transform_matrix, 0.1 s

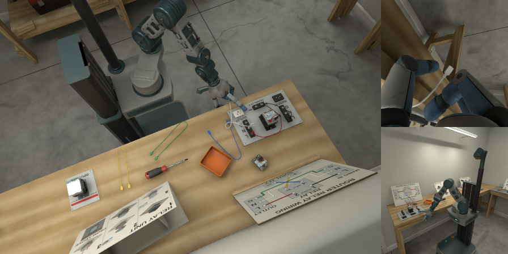R 402 -207 814, 31 -36 -88, 88 45 13, 33, tips 0 -26 157, -24 0 99, 0 26 157, -126 0 136. Base. Camera 77 -739 1996, 8 38 -92, 93 -37 -7
matrix: -0.350 0.884 0.310 0.402 0.818 0.450 -0.360 -0.207 -0.458 0.128 -0.880 0.814; gripper: 0.033; thumb: 0.000 -0.026 0.157; index: -0.024 0.000 0.099; middle: 0.000 0.026 0.157; ring: -0.126 0.000 0.136
base: 0.000 0.000 0.000

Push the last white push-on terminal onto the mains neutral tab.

matrix: -0.350 0.884 0.311 0.402 0.817 0.450 -0.361 -0.207 -0.459 0.128 -0.879 0.814; gripper: 0.031; thumb: 0.000 -0.022 0.158; middle: 0.000 0.023 0.158
